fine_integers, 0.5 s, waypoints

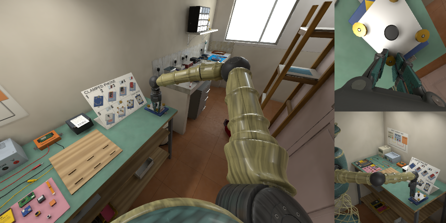R 821 -367 57, -1 0 -100, -55 -83 0, 22. Base. Camera 124 -45 635, 67 -40 -62, -51 -86 0
82132,-36737,5674,30060,-9054,-93,2214,0,0,0

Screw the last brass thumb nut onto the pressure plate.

82217,-36742,5707,21647,-22637,-107,1250,12,1,-1
